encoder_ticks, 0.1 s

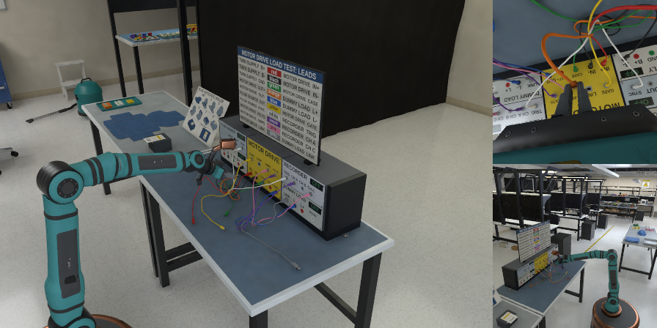R joints -5 4 104 -29 20 35, 865 33 162, 82 -10 -56, 12 99 0, 11. Camera -125 -1305 1070, 56 69 -46, 77 -64 -2
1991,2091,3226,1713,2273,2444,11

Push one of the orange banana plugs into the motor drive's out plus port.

2024,2162,3194,1705,2229,2443,0
